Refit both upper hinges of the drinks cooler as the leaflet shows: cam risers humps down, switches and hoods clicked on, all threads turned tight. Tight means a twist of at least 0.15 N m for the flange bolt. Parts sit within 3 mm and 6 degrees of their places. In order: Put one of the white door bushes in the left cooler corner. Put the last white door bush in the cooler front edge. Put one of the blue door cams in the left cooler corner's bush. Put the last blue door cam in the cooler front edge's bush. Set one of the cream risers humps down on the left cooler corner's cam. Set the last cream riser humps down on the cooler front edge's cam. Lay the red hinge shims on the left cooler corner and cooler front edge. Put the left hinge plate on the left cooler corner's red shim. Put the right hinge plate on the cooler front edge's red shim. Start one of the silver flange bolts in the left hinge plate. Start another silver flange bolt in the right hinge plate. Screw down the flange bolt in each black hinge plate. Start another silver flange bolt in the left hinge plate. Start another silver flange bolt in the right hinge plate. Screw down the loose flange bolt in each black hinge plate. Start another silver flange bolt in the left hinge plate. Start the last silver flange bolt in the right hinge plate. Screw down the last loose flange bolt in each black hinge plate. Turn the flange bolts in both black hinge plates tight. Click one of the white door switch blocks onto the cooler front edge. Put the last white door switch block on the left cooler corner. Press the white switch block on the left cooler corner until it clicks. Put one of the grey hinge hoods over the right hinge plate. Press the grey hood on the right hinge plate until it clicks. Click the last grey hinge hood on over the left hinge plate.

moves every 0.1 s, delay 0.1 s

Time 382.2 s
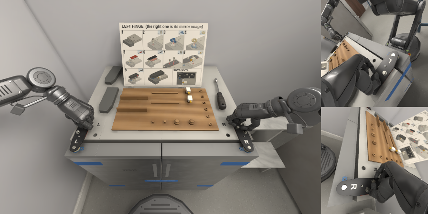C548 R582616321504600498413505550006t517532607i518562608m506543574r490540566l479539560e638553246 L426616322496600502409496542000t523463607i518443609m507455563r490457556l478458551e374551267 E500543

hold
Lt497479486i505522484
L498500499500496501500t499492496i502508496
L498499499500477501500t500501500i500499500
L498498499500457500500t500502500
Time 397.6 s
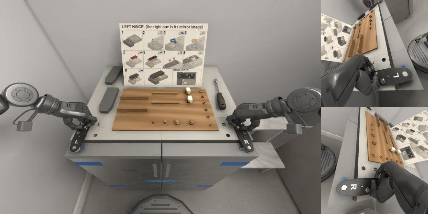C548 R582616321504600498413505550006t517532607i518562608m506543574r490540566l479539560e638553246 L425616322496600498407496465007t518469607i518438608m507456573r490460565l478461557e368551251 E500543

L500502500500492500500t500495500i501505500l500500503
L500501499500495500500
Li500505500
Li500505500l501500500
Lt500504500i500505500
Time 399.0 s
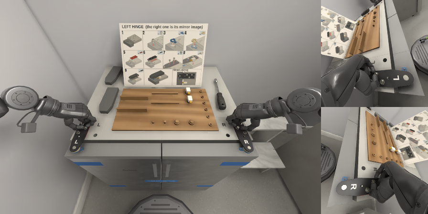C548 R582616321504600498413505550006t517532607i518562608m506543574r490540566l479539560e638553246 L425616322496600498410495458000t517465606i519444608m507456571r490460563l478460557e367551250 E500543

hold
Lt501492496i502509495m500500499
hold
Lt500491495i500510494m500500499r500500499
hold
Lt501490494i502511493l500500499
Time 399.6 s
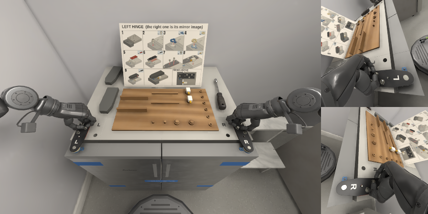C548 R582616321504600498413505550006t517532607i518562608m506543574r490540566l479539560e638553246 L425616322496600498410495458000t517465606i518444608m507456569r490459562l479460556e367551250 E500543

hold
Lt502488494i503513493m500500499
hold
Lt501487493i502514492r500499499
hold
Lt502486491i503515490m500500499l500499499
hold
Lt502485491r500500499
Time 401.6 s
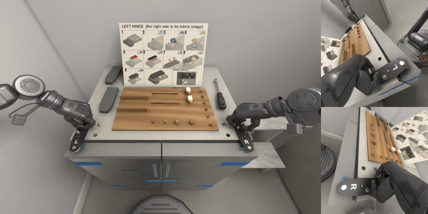C548 R582616321504600498413505550006t517532607i518562608m506543574r490540566l479539560e638553245 L425616322496600500400496505000t520464607i518444608m507456566r490458558l478459553e371551260 E500543

L500500498500512500500t500479484i505522483r500500499
hold
Lt499477483i505523482m500499499l500499499
hold
Lt500477482i506524480
L499501498500503500500
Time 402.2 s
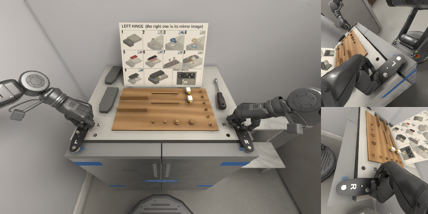C548 R582616321504600498413505550006t517532607i518562608m506543574r490540566l479539560e638553245 L425616323496600501402496518000t520464607i518444609m506455564r490458557l478458552e372551262 E500543

L499501498500508500500t500476481i506524479r500499499
L499501498500510500500
Lt500475480i507525478m500500499
hold
hold
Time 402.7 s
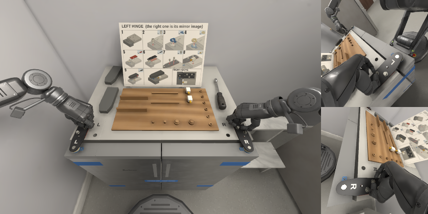C548 R582616321504600498413505550006t517532607i518562608m506543574r490540566l479539560e638553245 L425616323496600501404496527000t521464607i518444609m506455564r490457557l478458551e373551264 E500543

L499500497t499486491i503515490
L499499497500499500500t500501500i500501500m500500501
L499497497500494500500i500499500
L499495497500486500500t500502500i499498500
L499494498500475499500t501503500i500497500
L499495500500466498500t500505500i500495500m500500502r500501502l500501501e489498473
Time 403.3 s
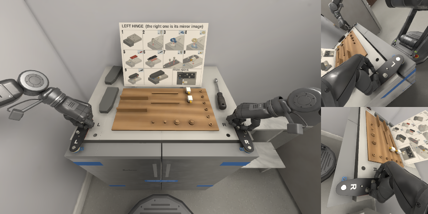C548 R582615321504600498413505550006t517532607i518562608m506543574r490540566l479539560e638553245 L425615322496600500400496509002t521465607i518442609m506455564r490457556l478458551e371551260 E500543

L500496500501461497500t498504500i499495499m500501505r500502504e489498469
L500497500501460498500t497502500m500500506r500501504l501502505
L500497499501461498500i500499499m500500506r500500504l501501505
L499498498501461498500m500500502r500500504l500501503
L499498498501461498500m500500502r500500503l500500502
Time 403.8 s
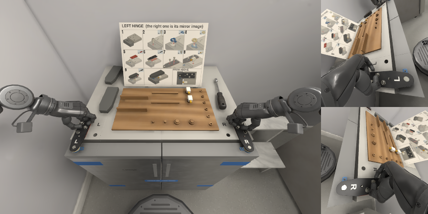C548 R582615321504600498413505550006t517532607i518562608m506543574r490540566l479539560e638553245 L425614322499600500417500445008t518469607i518437608m506456571r490458562l478460556e366551245 E500543

L499498498501460498500m500500502l500500502
L499498499502461499500r500500502
L499499499502461499500m500500502
L499499499502462499500r500501501l501500501
L499499499502461500500r500501501
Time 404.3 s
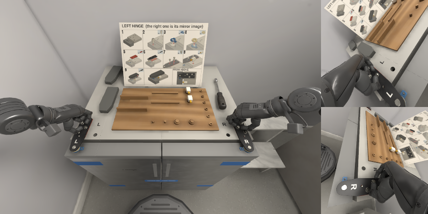C548 R582615321504600498413505550006t517532607i518562608m506543574r490540566l479539560e638553246 L425613321501600503469503405008t518469607i518437608m506456573r490459565l478460559e365553239 E500543

L499500499502460500500m500501501
L499500500503460500500e506495530
L499501500503459501500
L499500501503460501500
L500502500502460501500
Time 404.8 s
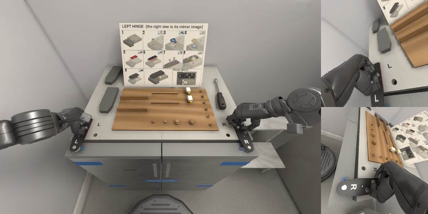C548 R582616321504600498413505550006t517532607i518562608m506543574r490540566l479539560e638553246 L424614321497600507537508407007t518469607i518437608m506457574r490459566l479460559e368551254 E500543

L500502500501461501500e522497552
L500503500501468502500
L500504500500477502500
L500503499500487501500
hold
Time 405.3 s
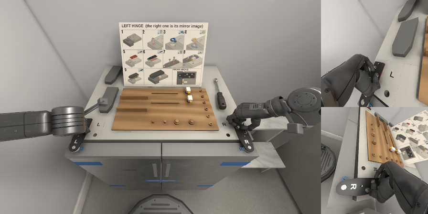C548 R582615321504600498413505550006t517532607i518562608m506543574r490540566l479539560e638553245 L424615321492599507574511434007t518469607i518437608m506457574r490459566l479460559e375551270 E500543

hold
L500500499499500500500
hold
hold
L500501500500494500500
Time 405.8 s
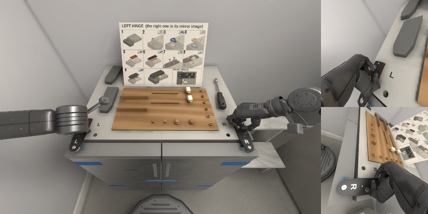C548 R582615321504600498413505550006t517532607i518562608m506543574r490540566l479539560e638553245 L424615321492599506576510436007t518469607i518437608m506457574r490459566l479460559e377551272 E500543

L500502500500489500500t499497500i500503500
L500502500500491500500t499495499i500505500
L500500500500496500500
Lt500497500i500505500
L499499499t501503500i501505500
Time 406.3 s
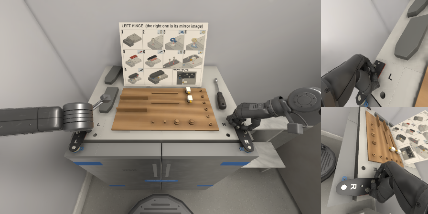C548 R582615321504600498413505550006t517532607i518562608m506543574r490540566l479539560e638553245 L424616321491599505583510445001t517465606i518442608m506457574r490459566l479460559e379552275 E500543

Li501505500
Lt501497498i501504498
Lt502485492i503513490m500500498r500500498l500500499
L500500499t503476485i505521483m500500497r500500497l500500497
Lt504474482i506524479m500500497
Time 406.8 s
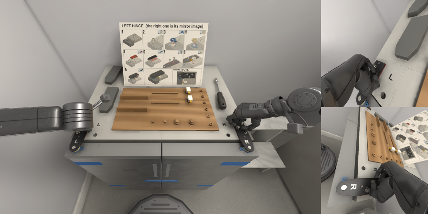C548 R582615321504600498413505550006t517532607i518562608m506543574r490540566l479539560e638553245 L424616321491599505583510445000t518465606i518444608m506457572r490459564l479460558e379552275 E500543

Lt504473481i507525478m500500497r500500497
Li507526478m500500497r500500497l501499498
Lm500500497l501499498
Li507526477m500500497r500500497l501499498
Lm500500497l500500498
hold
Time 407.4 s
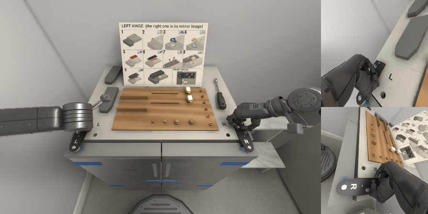C548 R582615321504600498413505550006t517532607i518562608m506543574r490540566l479539560e638553245 L424616321491599505582510444000t518464606i518444609m506457567r490459559l479459554e379552275 E500543

L499500500500504500500m500500497r500499497l500500498
L499500500500513500500
L498500500500520500500
L498500500500523500500m500499499r500499499l500499499
L499500500500523500500e485497473
